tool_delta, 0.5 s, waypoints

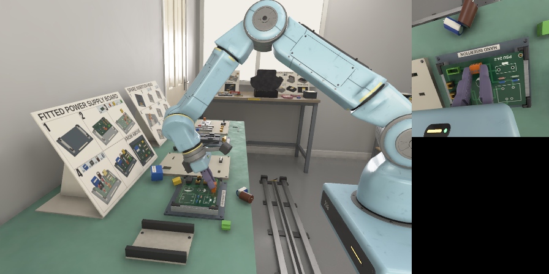R 21 337 649, 47 88 -6, -13 0 -99, 15. Camera 383, 1 29 96, 100 -2 0

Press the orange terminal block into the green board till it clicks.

R500500499500499500515
